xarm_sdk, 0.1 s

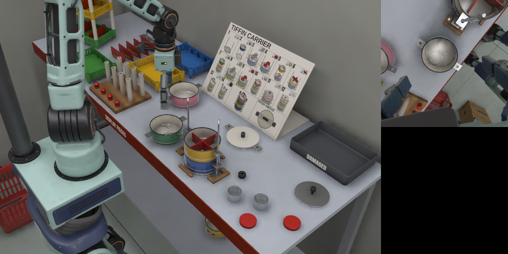R 402 105 192, 0 0 -100, -66 -75 0, 138. Base. Camera -271 -872 1011, 48 61 -63, 78 -62 0
arm.set_servo_cartesian([402.0, 104.7, 191.5, 179.9, 0.3, -41.1])
arm.set_gripper_position(847)
base.move(0.0, 0.0, 0.0)

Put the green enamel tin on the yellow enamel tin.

arm.set_servo_cartesian([400.6, 117.3, 145.5, 180.4, 0.3, -45.6])
base.move(0.1, 0.0, 0.0)
